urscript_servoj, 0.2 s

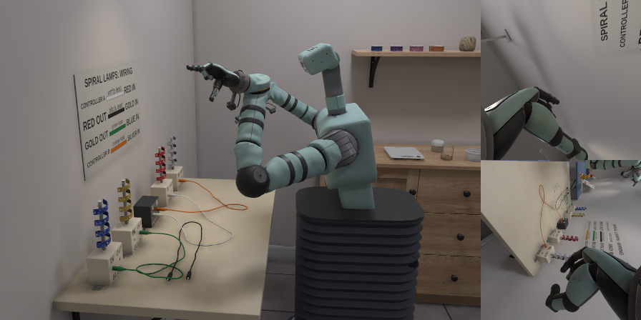R joints 2 75 39 117 120 -80 -44, 462 -420 243, 66 -20 -72, 30 95 0, 15, tips 14 20 91, 14 59 92, 5 36 62. L joints 71 56 -1 131 32 -135 41, 461 395 517, 40 89 -23, -59 5 -80, 61, tips 13 10 103, 13 -89 104, 5 -36 63. Torso joints 185. Base. Camera 225 1574 659, 11 -95 -28, -99 -11 0
servoj([0.0292, 1.3088, 0.6754, 2.0341, 2.0911, -1.3880, -0.7758]) # right
rq_move(208) # right
set_thumb([0.014, 0.020, 0.091]) # right
set_index([0.014, 0.059, 0.092]) # right
set_middle([0.005, 0.036, 0.062]) # right
servoj([1.2345, 0.9814, -0.0213, 2.2820, 0.5644, -2.3520, 0.7167]) # left
rq_move(63) # left
set_thumb([0.013, 0.010, 0.103]) # left
set_index([0.013, -0.089, 0.104]) # left
set_middle([0.005, -0.036, 0.063]) # left
set_torso([0.185])
set_base([0.000, 0.000, 0.0000])

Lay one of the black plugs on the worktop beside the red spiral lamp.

servoj([0.0284, 1.3095, 0.6759, 2.0350, 2.0901, -1.3880, -0.7746]) # right
servoj([0.9877, 1.1376, -0.1284, 2.2289, 0.7986, -2.2034, 0.8206]) # left
set_base([0.000, 0.000, -0.0001])
